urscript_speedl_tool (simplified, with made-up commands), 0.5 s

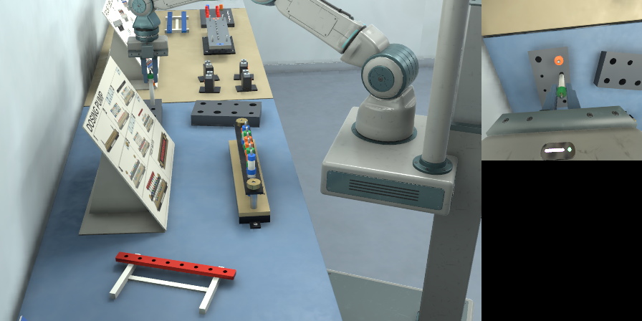R -269 711 1807, 0 100 1, 100 0 8, 17. Base. Camera 844, -1 48 88, 100 1 0

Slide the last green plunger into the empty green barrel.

speedl(in_tool([-0.117, 0.092, -0.117, 0.00, 0.00, 0.00]), a=5)
rq_move(255)
set_base([0.000, 0.000, 0.000])
